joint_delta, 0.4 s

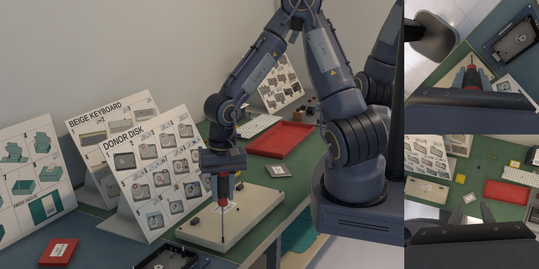R joints 52 -27 26 104 8 73 -39, 327 -327 463, 39 5 -92, 15 -99 1, 38. L joints -52 51 -79 123 47 46 69, 362 253 167, 0 0 -100, 85 52 0, 29. Torso joints 588. Base. Camera -45 1360 754, 36 -87 -34, -93 -37 -2

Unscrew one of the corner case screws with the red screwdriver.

L501453524501437476368472
